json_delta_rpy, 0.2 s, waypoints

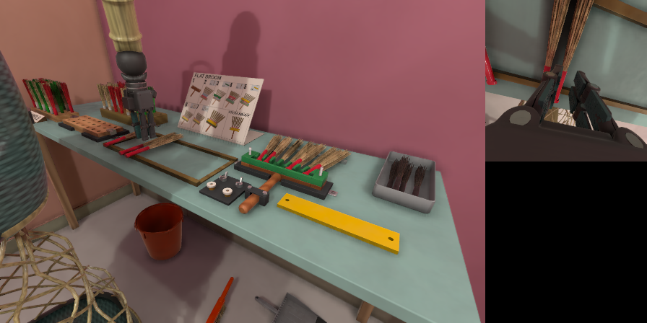R 479 77 81, 0 -1 -100, 19 -98 1, 23. Base. Camera 175 -690 355, 65 62 -45, 70 -72 2

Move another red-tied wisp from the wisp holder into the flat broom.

{"arm": {"position": {"x": -1.8, "y": 5.0, "z": -6.2}, "rotation": {"roll": 0.5, "pitch": 0.1, "yaw": 0.1}}}
